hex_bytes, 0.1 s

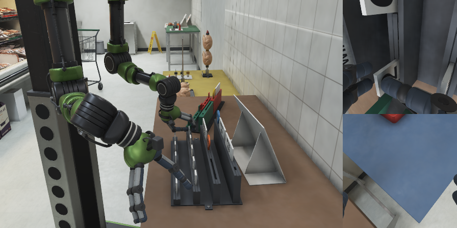R -24 409 537, 42 81 -40, -69 0 -72, 126, tips 0 -75 146, 12 74 147, -12 74 147. L 47 552 1190, 56 81 18, -83 55 11, 12, tips 0 -12 133, 12 -41 146, -12 -41 147. Base. Camera 622, -1 37 93, 100 2 0

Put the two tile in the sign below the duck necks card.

800800800800800800000800800800800800800800800800800800800800800800E75800800800800800800800800800800800800
